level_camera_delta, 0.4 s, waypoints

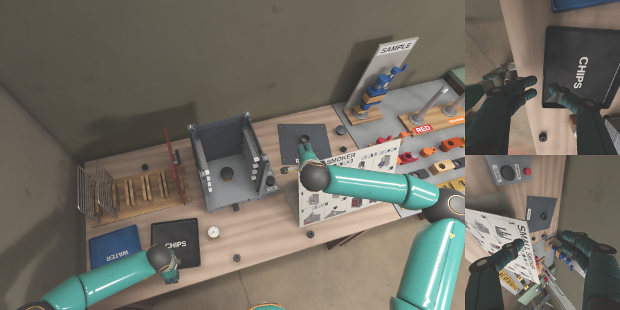R 249 790 449, 17 75 64, -24 -60 76, 60, tips 0 -39 146, 12 38 146, -12 38 147. L -200 1032 146, 0 100 3, -13 -3 99, 18, tips 0 18 146, 12 -17 147, -12 -16 147. Base. Camera 1109, 1 86 51, 100 -1 0

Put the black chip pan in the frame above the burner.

R500500499500500501501t500500500i500500500m500500500 L499507501500500500499t500500500i500500500m500501500 B500500500
